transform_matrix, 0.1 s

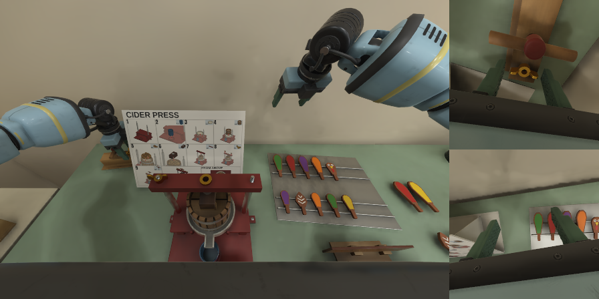R 617 -210 292, 41 3 -91, 7 -100 0, 80. L 600 417 67, 0 -1 -100, 99 14 0, 57. Base. Head 0 48. Camera 173 0 552, 67 0 -74, 0 -100 0
right matrix: 0.908 0.070 0.413 0.617 0.064 -0.998 0.029 -0.210 0.414 0.000 -0.910 0.292; gripper: 0.080
left matrix: -0.138 0.990 0.000 0.600 0.990 0.138 -0.006 0.417 -0.006 -0.001 -1.000 0.067; gripper: 0.057
base: 0.000 0.000 0.000
head: -0.001 0.836

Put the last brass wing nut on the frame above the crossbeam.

left matrix: -0.137 0.991 0.001 0.600 0.991 0.137 -0.005 0.416 -0.006 0.000 -1.000 0.064
